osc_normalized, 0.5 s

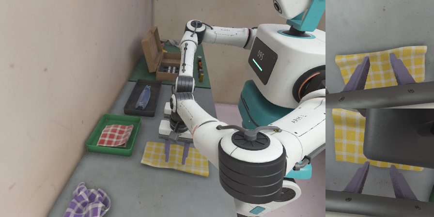R 383 52 62, -1 0 -100, 100 -5 -1, 53. L 389 165 63, 0 0 -100, 100 -5 0, 52. Base. Camera 408 623 624, 7 -81 -58, -99 -12 4

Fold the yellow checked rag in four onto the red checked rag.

[0.006, 0.021, -0.123, 0.000, 0.000, 0.000, 0.13, -0.001, 0.005, -0.208, 0.000, 0.000, 0.000, 0.19, 0.000, 0.000, 0.000]
